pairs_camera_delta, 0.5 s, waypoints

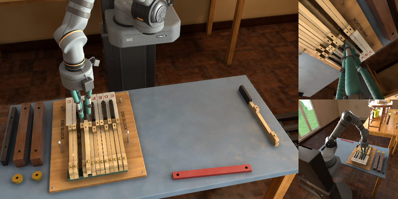R -231 41 1079, -2 73 68, -98 12 -16, 17. Base. Camera 840, 0 -74 -67

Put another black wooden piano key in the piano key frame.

position x=+0 y=+6 z=+5 rotation rx=-0.1 ry=-0.1 rz=+0.0 grip=+15
